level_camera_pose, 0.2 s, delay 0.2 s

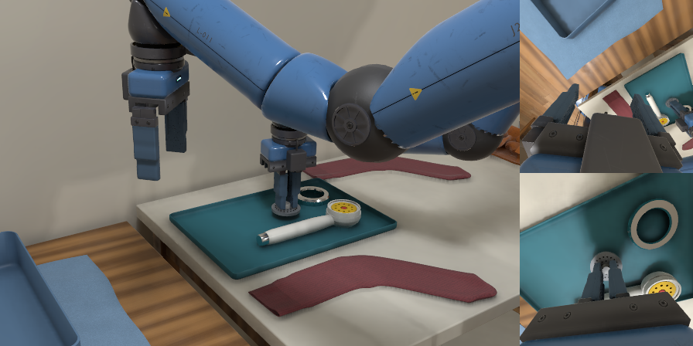R 62 510 1085, 0 100 0, 93 0 37, 14. L -123 305 781, 0 100 0, 21 0 98, 94. Base. Camera 547, 1 39 92, 100 -2 0
R515628521500600500593500537014 L469576445500600500521500598094 B500500500

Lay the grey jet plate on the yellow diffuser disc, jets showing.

R523618520500600500593500537000
